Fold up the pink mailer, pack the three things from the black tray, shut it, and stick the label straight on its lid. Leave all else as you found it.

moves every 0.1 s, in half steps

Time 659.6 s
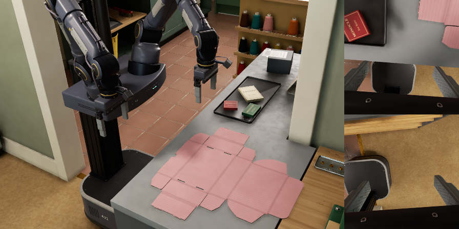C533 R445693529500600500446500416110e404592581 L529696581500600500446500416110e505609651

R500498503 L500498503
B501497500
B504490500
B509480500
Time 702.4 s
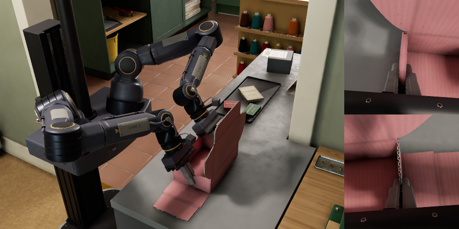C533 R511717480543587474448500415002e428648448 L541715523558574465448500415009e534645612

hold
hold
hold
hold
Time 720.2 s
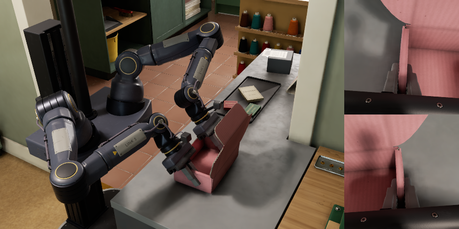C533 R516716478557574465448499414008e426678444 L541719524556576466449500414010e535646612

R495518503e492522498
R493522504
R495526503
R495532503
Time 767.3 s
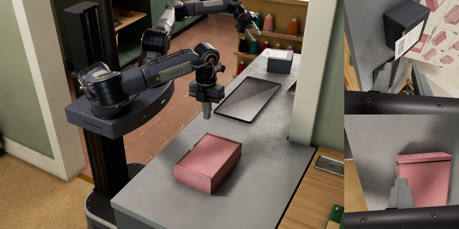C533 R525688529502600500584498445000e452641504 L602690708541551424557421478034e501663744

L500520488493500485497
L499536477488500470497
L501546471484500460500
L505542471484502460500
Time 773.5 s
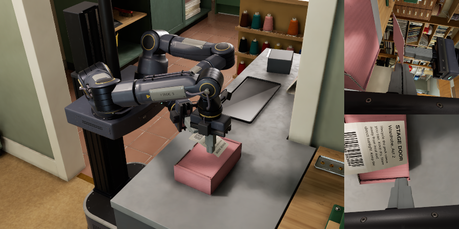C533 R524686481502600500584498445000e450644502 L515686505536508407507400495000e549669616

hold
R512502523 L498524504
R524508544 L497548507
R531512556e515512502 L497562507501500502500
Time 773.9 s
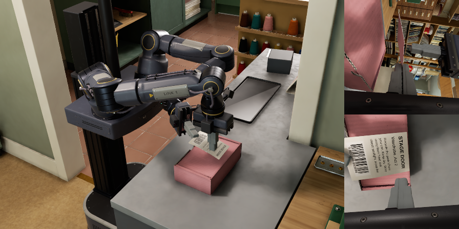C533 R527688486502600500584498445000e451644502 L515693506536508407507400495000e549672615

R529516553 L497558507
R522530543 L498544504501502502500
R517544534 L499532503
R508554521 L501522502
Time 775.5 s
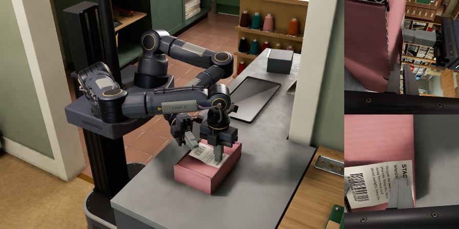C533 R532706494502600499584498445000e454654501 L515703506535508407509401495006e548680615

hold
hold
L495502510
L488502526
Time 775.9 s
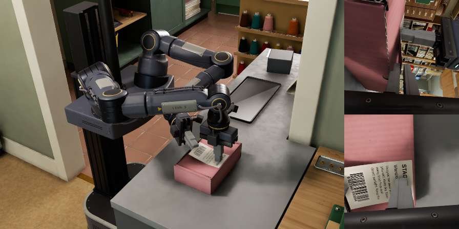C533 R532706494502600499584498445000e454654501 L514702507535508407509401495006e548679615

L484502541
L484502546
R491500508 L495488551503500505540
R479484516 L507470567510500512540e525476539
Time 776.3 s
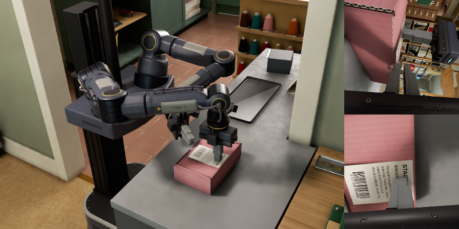C533 R531706495502600499584498445000e453653500 L512702516535511407511401493006e550679619

R466478524 L523454578516498521540e536462560
R457486532 L537452583516498525540
R462510529 L546456580516500525500
R481524515e477516491 L550462575515500524500
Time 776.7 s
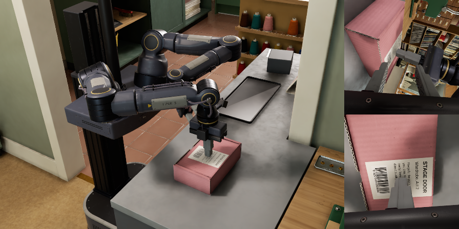C533 R524705500502600499584498445000e446651499 L519692532532527409527406482046e558670635

R494524506e491520494 L555458574516500525500
Re498514497 L553460573516500525500
R493500507 L541468557513500520500
R483482514 L519484530
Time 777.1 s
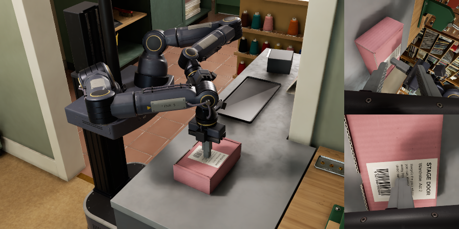C533 R523706500502600500584498445000e445653498 L529685545527541413542413473050e562657657

R469476522
R460486530
R463508528
R479524516e476514492
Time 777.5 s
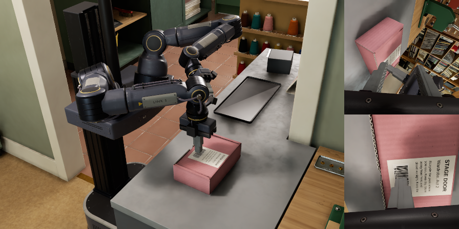C533 R516705505502600499584498445000e438649497 L529685545527541413542413472050e562656659

R494524506e491518494
R499514503e495514496
hold
hold
hold
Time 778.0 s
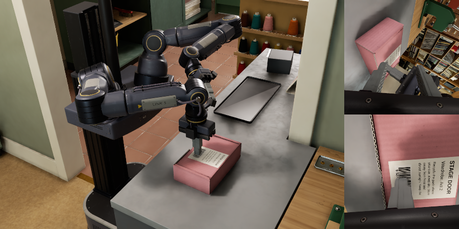C533 R516707505502600499584498445000e438651497 L529685545527541413542413472050e562656658

R499482503
R498454501500500500540
R490418492500500500540e488464508
R477404479500500500540e477460508 L500500504
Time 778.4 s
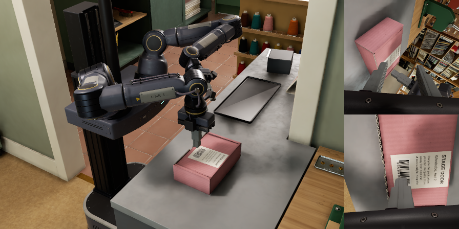C533 R515696504502600500584498445000e437647498 L529685545527541413542413473050e562656658

R454416451500500500540e454466506
R434442430500500500540e434462509
R423462416500500500540e427462511
R419466414500500500531e433470510
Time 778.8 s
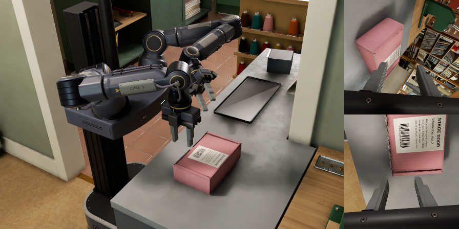C533 R501684489502600500584498445051e426638500 L529685545527541413542413473050e562656659

R418472412e438488506
R425474420e448496504
R449484447e469500503
hold
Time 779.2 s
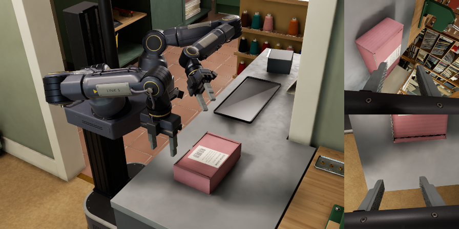C533 R489680475502600500584498445060e416636501 L529685545527541413542413472050e562656659

R498500501
hold
hold
hold
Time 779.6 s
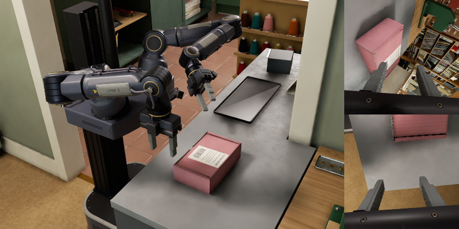C533 R489680475502600500584498445060e416636501 L529685545527541413542413472050e562656659

hold
hold
hold
hold
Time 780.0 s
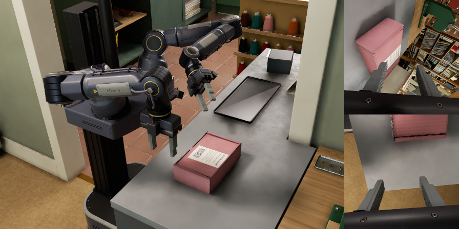C533 R489680475502600500584498445060e416636501 L529685545527541413542413472050e562656659

done
